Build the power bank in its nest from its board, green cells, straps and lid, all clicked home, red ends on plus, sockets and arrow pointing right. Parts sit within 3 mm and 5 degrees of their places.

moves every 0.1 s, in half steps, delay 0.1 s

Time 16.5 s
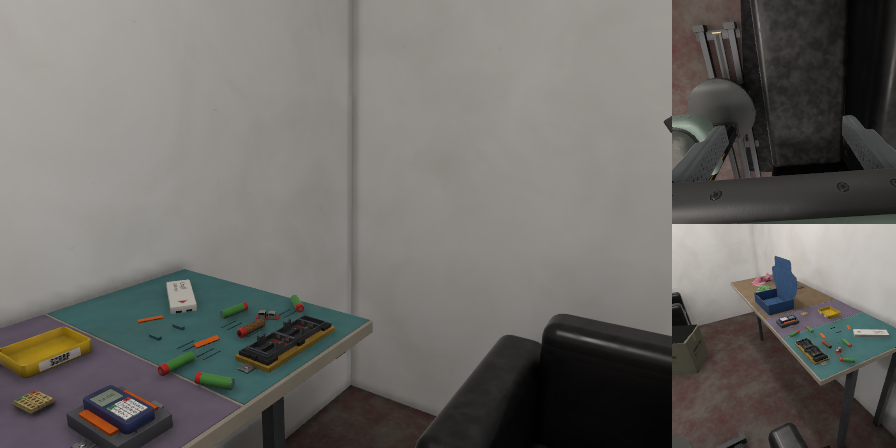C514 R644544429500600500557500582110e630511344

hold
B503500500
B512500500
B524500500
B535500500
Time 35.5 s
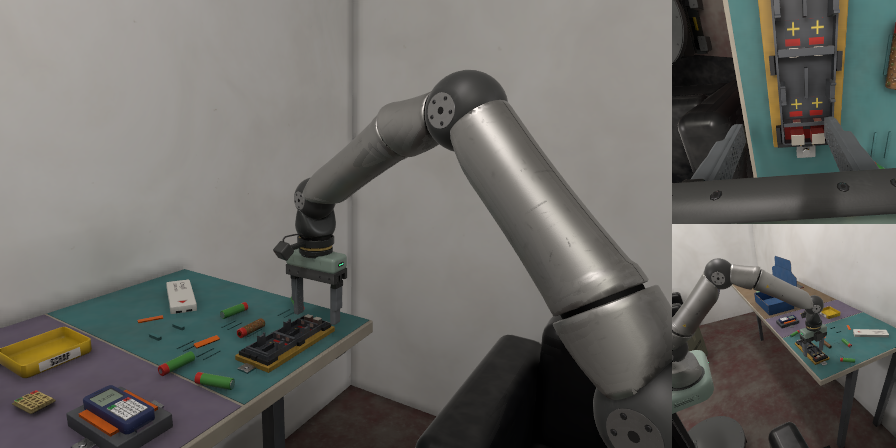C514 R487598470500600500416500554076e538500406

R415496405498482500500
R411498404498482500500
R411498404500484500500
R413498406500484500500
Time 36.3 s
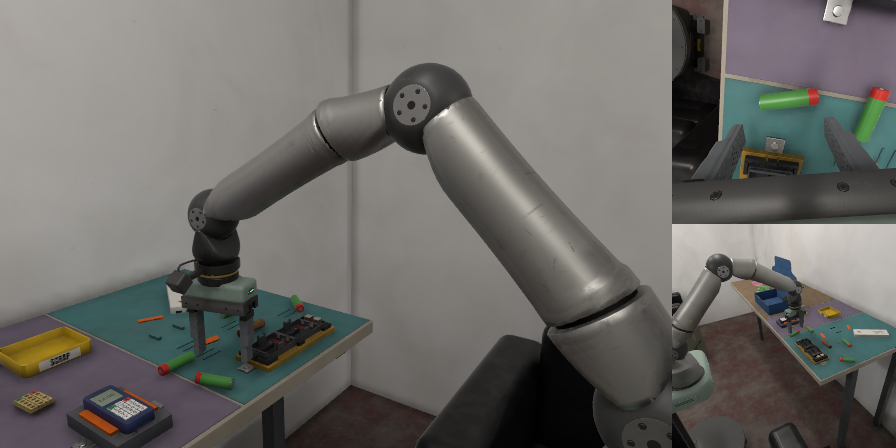C514 R451597430501600500405500532076e523500392

hold
R500500500
hold
R500504500
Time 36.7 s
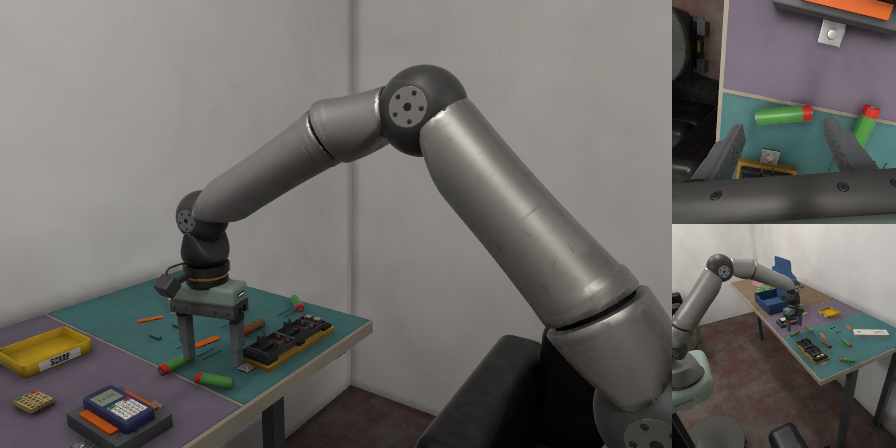C514 R449597428500600500405500531076e522500391

R500520500500498502500
R500536500
R500534500
R500522500
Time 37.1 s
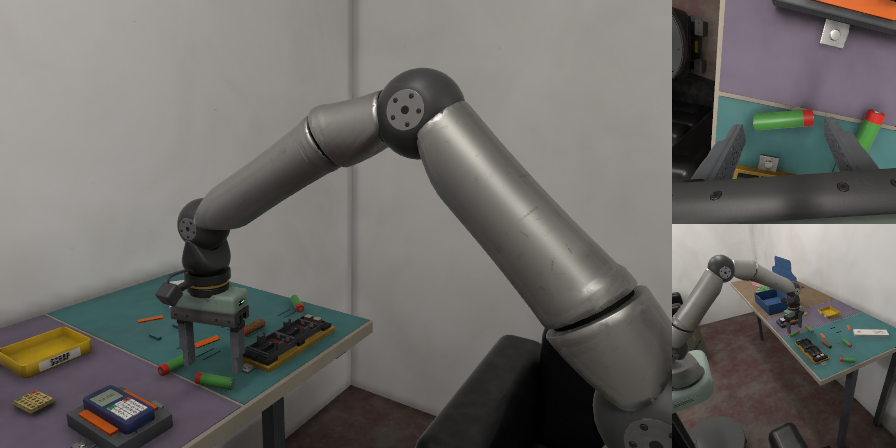C514 R449600428500600500405500530076e521501392

R500512500
R500508500
hold
R500502500
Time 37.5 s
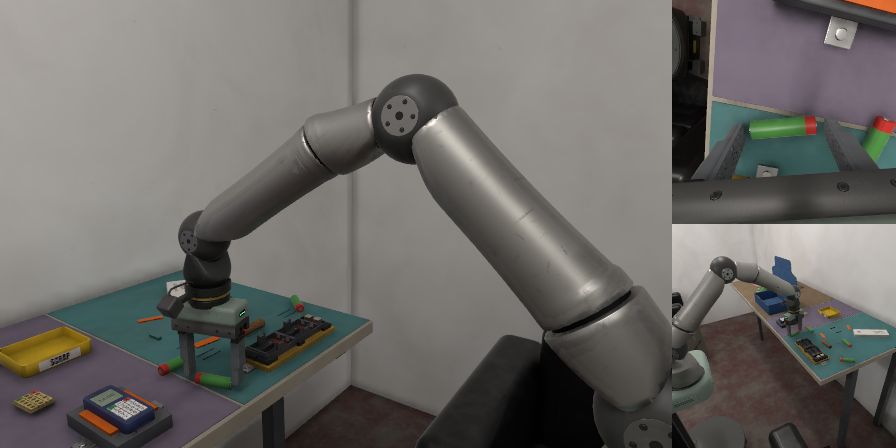C514 R449604428500600500405500530076e520503393

hold
hold
R500500500500500500460
R500500500500500500460
R500500500500500500460
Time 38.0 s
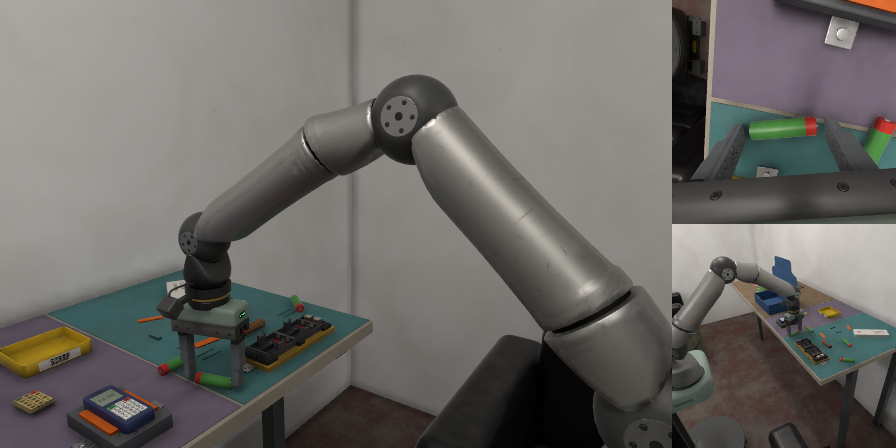C514 R449605428500600500405500530067e520503393

R500500500500500500490
R502496500500500500490
R503476505500508500490
R506456510500520500500
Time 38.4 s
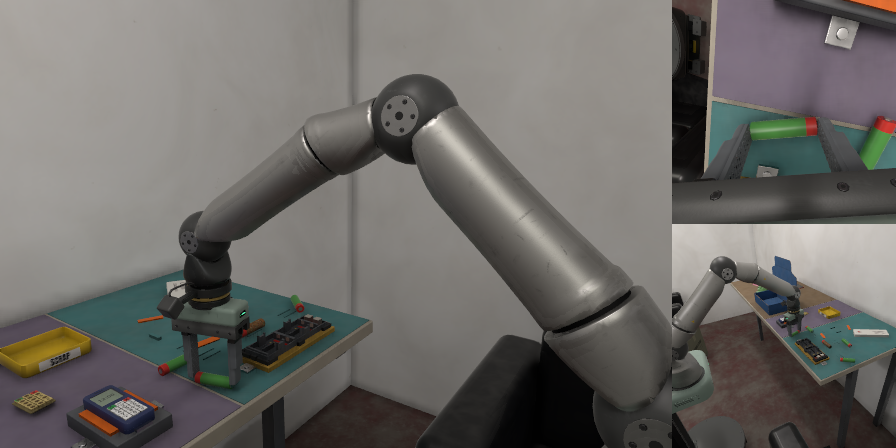C514 R449605428500600500405500530064e520503393

R514452522500544500500
R523462536498570500500
R529480546500586500500e500494490
R532496548500594498500
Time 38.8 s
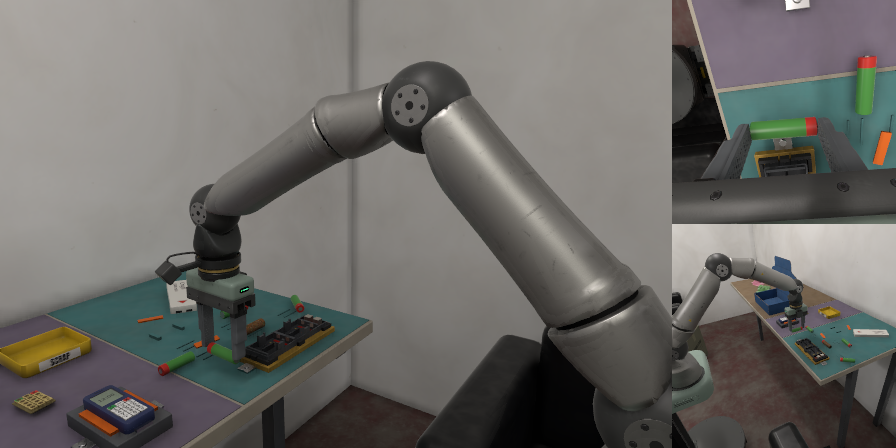C514 R453595434499600500425500567064e523499391

R530500548500598498500
R532500550500598500500
R532502550500598500500
R532502550500598500500
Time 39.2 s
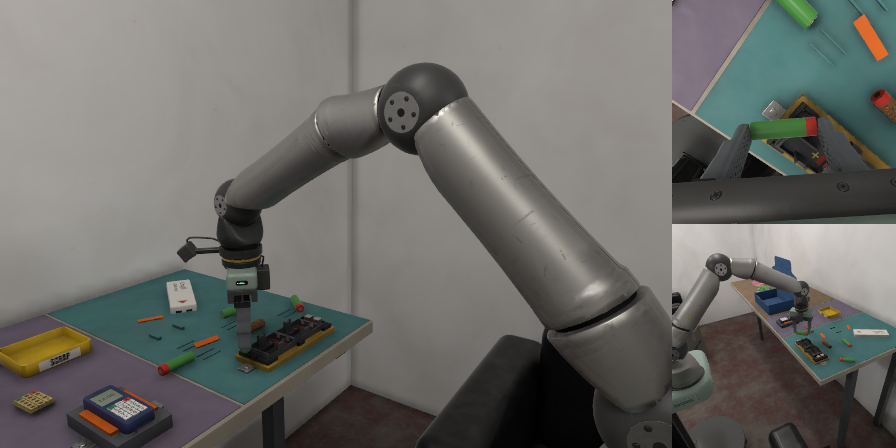C514 R460595445500600500492500600064e522500390

R527502543500588500500
R523502534500572500500
R515508524500546498500
R508512512500522498500
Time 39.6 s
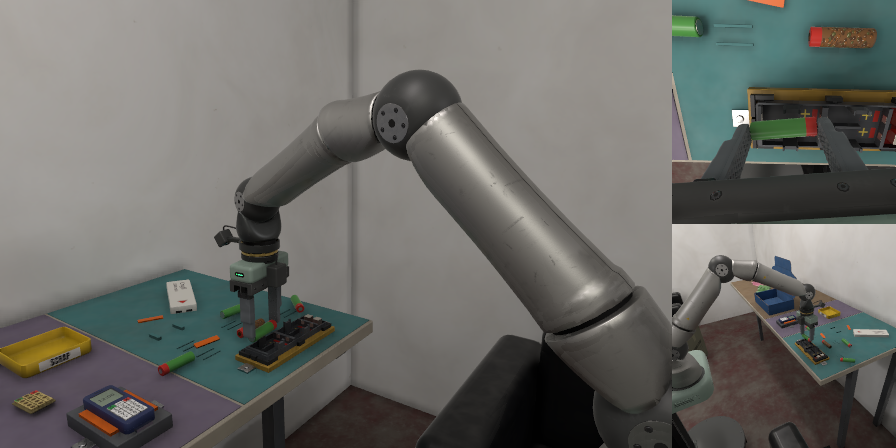C514 R465595454500600500551500586064e521502392

R503510505502508500500
hold
R500498500500500500500
hold
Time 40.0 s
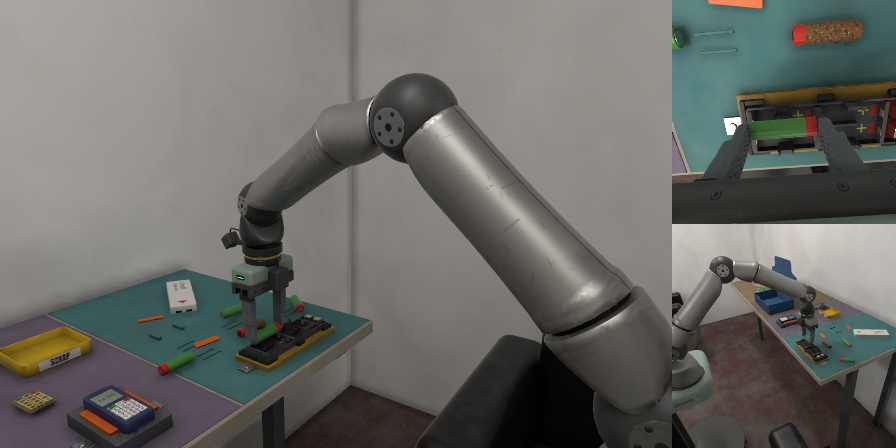C514 R466597455500600500556500583064e520502392

hold
R500504500500502500500
R500508500
R500512500
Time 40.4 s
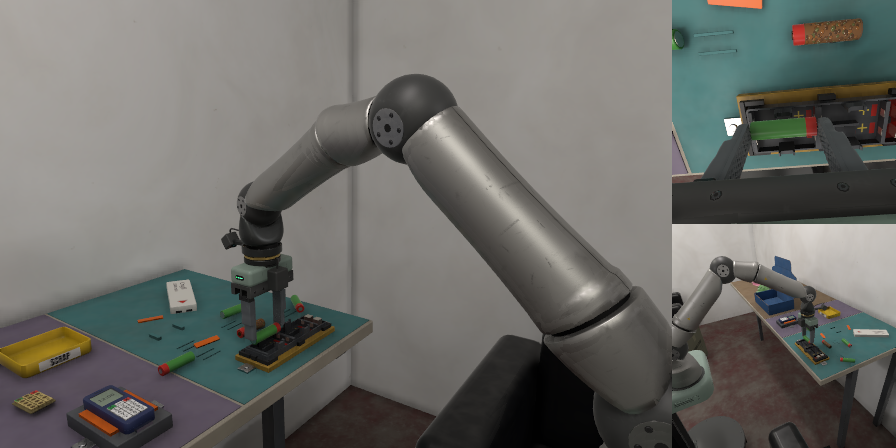C514 R466597455500600500557500582064e520503392

R502512500
R502516500
R500520500
R500522500
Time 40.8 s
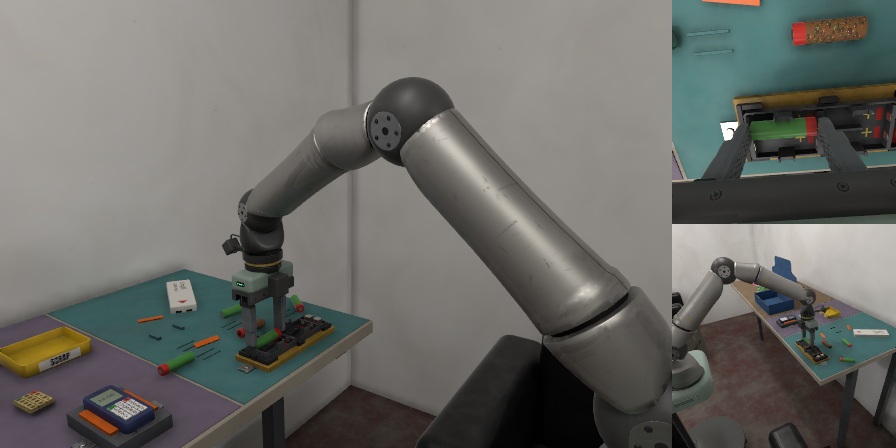C514 R466600455500600500557500582064e519503393

R500524498498500500500
R500520498
R500516498
R500508500
R500502498
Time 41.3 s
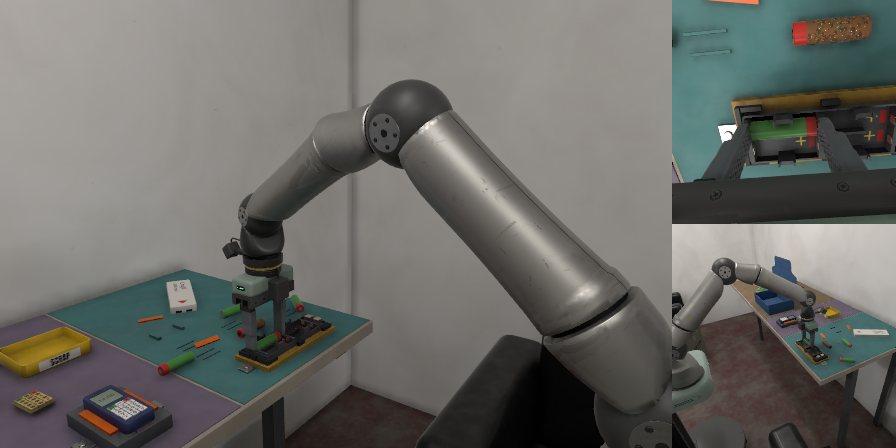C514 R466602455500600500557500582064e519504393

hold
hold
R500502500500500500510
R500502500500502500508
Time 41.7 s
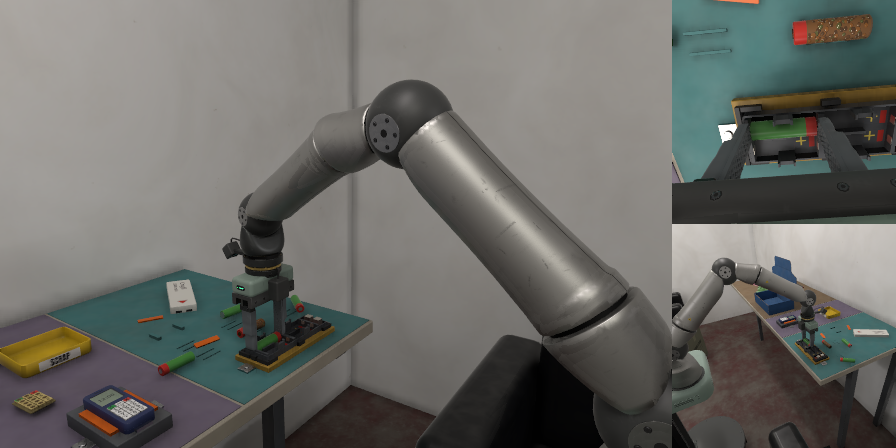C514 R466602455500600500557500582064e519504393

R497498497
R491480496
R477460493
R449464482
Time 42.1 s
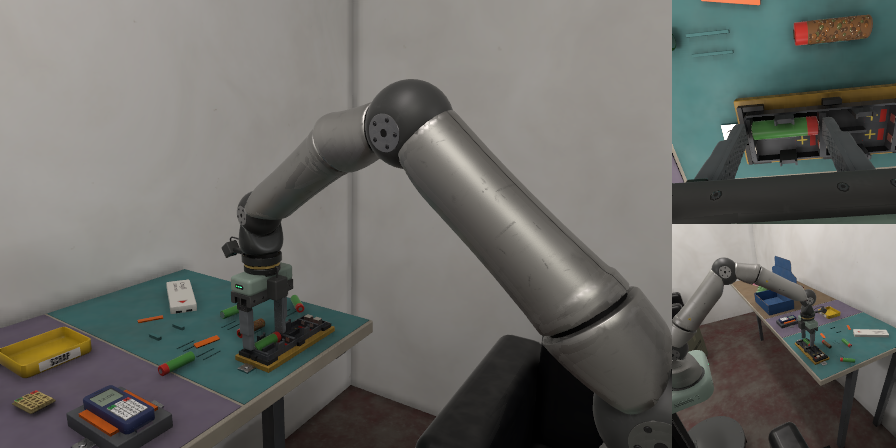C514 R465600455500600500557500582072e519504393

R418480471
R396492462
R390498460500502500500
R398504462
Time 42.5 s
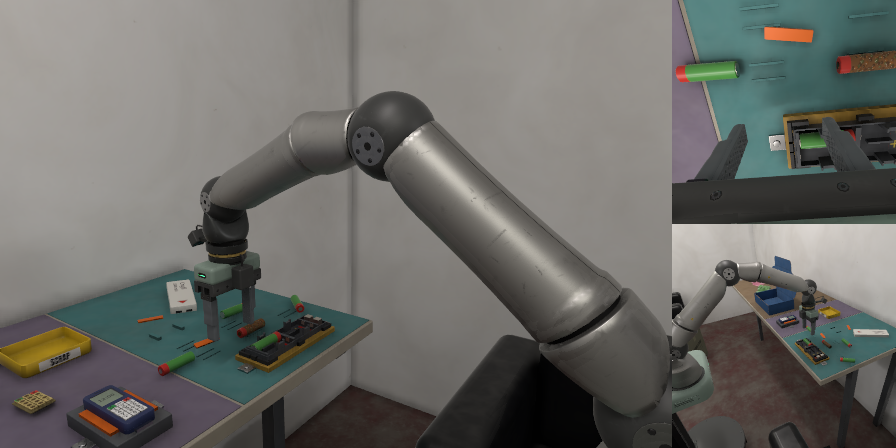C514 R452594450500600500557500582072e512509391

R415506470
R445510481
R475514492
R493508496
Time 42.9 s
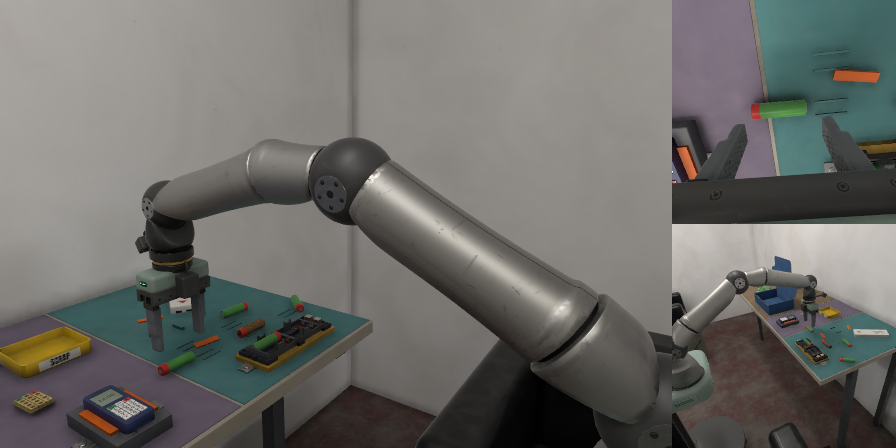C514 R430596442501600500558500581072e502521390

hold
hold
hold
hold
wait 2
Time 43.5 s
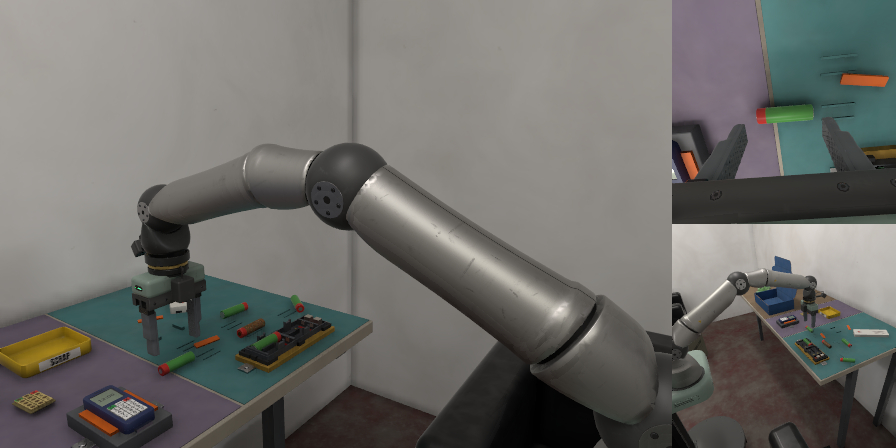C514 R429597442500600500558500581072e502521390

hold
R500500502
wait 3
R500514500500502500504
R500526500
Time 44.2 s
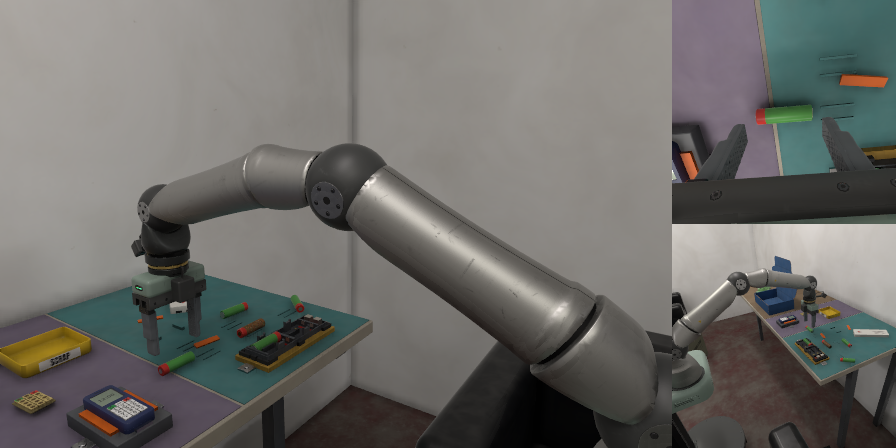C514 R429597442500600500558500581072e502522390

R500526500
R500518500
R500516500
R500516500
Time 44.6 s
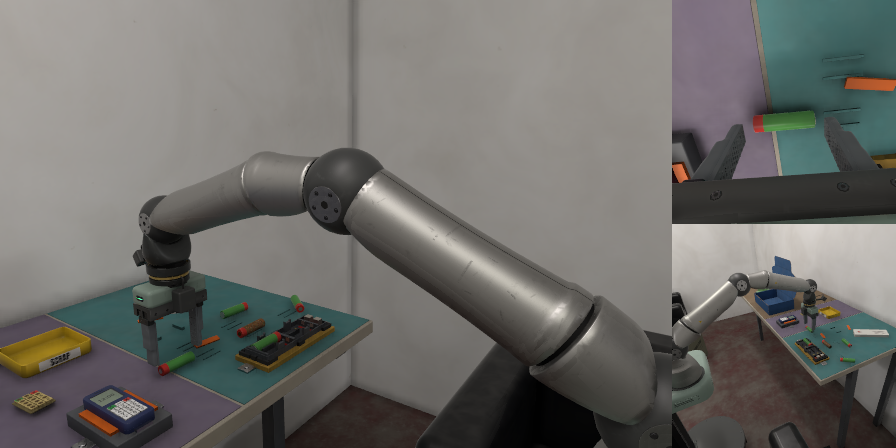C514 R429601442500600500559500581076e501523391

R500512500
R500508500
R500504500
hold
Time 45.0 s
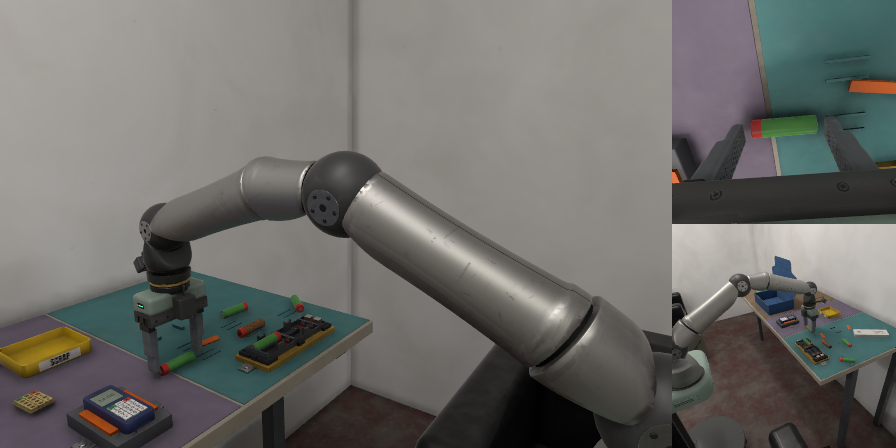C514 R429604442500600500559500581076e500524391

hold
R500500500500500500460
R500500500500500500460
R500500500500500500460
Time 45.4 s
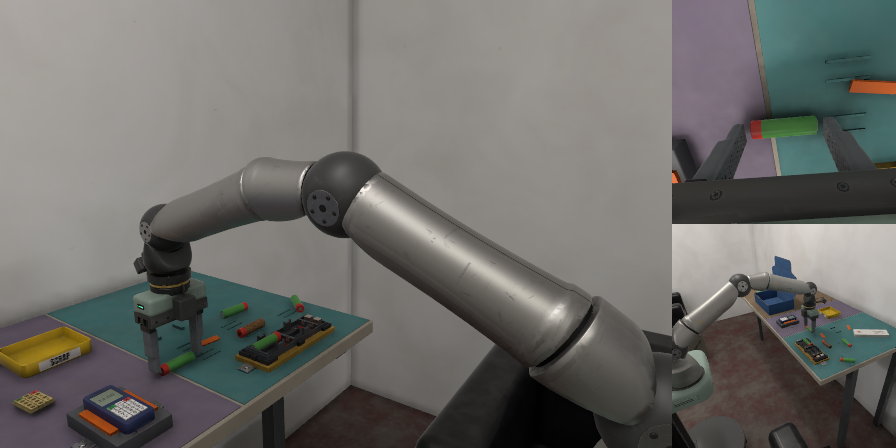C514 R429604442500600500559500581074e500524391

R500500500500500500490
R500496500500500500490
R504476501500508500490
R510454502500520502500
R521454505500546502500
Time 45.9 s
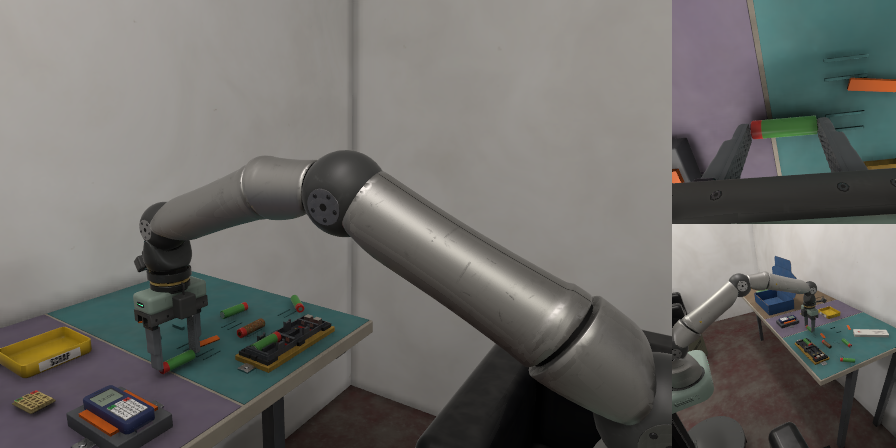C514 R429604442500600500560500580064e501523391

R535466508500572500500e511468478
R541482509498588498500
R545492510498598498500
R546500513500602500500
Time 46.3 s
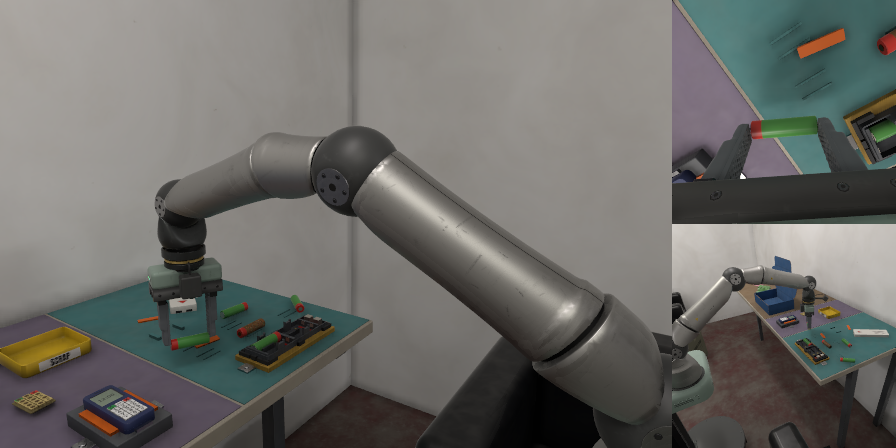C514 R436595444500600500592500540064e504516387

R547500511500602500500
R547500511500600500500
R546500513500600498500
R547498511500600498500
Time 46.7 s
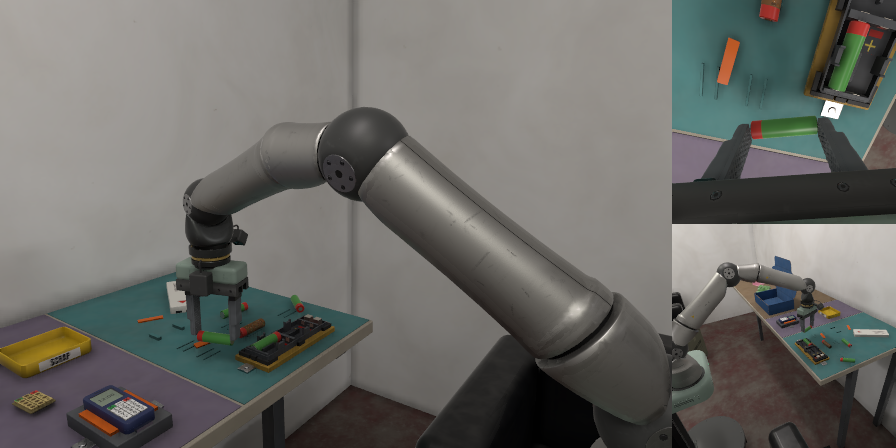C514 R447595446499600500593501463064e506511382

R547498511500602500500
R547500511500602500500e497492477
R546500513500600500500e495498478
R545500510500600498500
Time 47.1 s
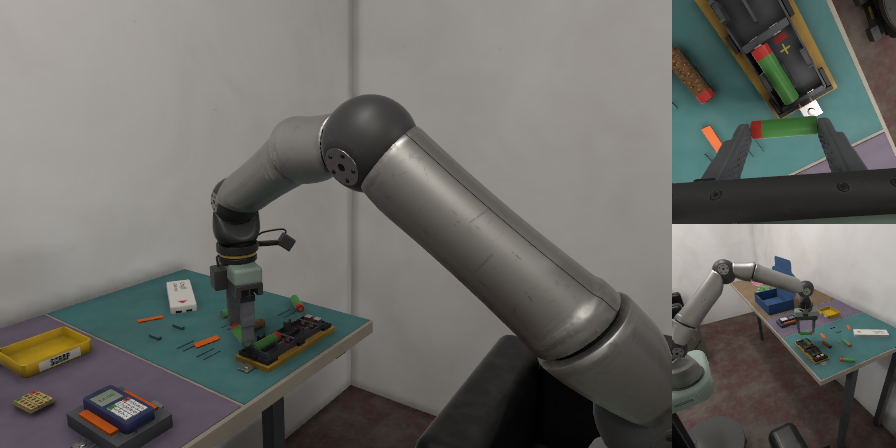C514 R457595449499600500539500408064e506508378

R547500511500600498500
R543500510500592500500
R535502508500576500500
R521508505500550500500
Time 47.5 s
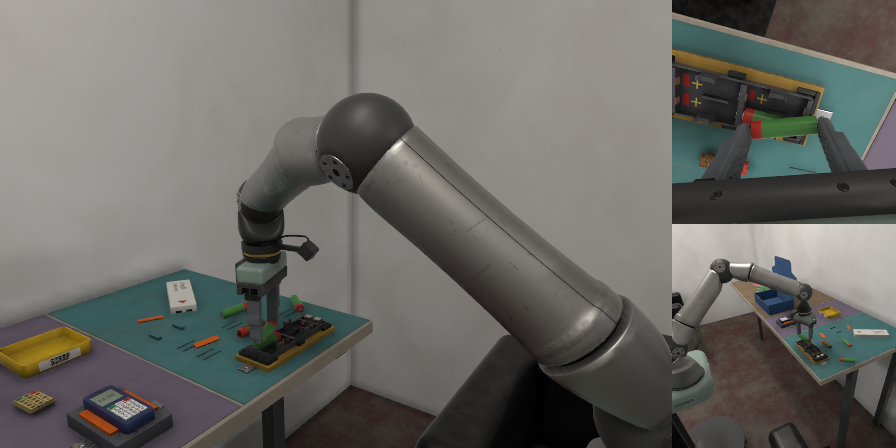C514 R467595451500600500466500406064e505508374

R510514502500524500500
R504508501500508498500
R502502500
R500500500500500500500
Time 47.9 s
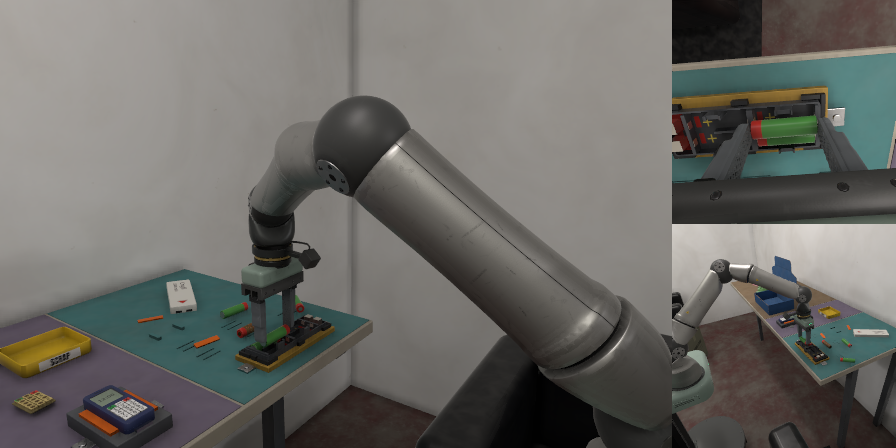C514 R471597452500600500444500417064e504509373

hold
hold
R500504500500502500500
R500508498
R500510498
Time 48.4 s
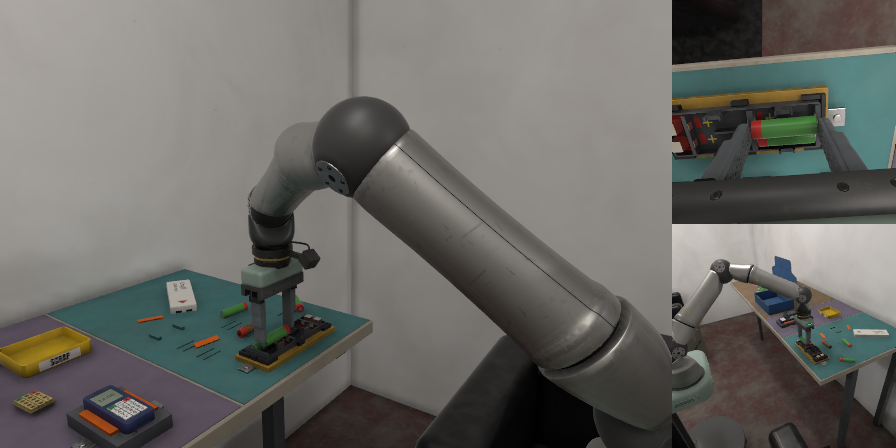C514 R471597452500600500443500418064e504509373

R500512500
R500516500
R500518500
R500520500
